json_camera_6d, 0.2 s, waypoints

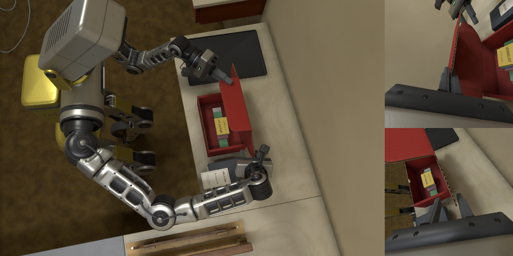R 195 89 1070, 3 -37 93, 100 3 -2, 38. L 123 -159 1073, 81 59 -2, -23 35 91, 2. Base. Camera 1204, -1 -32 -95
{"right": {"position": [0.195, 0.089, 1.070], "rotation": [0.017, -0.928, -0.372, 0.999, 0.026, -0.020], "gripper": 0.038}, "left": {"position": [0.123, -0.159, 1.073], "rotation": [-0.546, 0.728, -0.415, -0.229, 0.346, 0.910], "gripper": 0.002}, "base": [0.000, 0.000, 0.000]}

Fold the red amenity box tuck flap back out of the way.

{"right": {"position": [0.195, 0.089, 1.071], "rotation": [0.017, -0.929, -0.370, 0.999, 0.026, -0.019], "gripper": 0.038}, "left": {"position": [0.125, -0.160, 1.068], "rotation": [-0.513, 0.693, -0.507, -0.363, 0.360, 0.859], "gripper": 0.000}, "base": [0.000, 0.000, 0.000]}
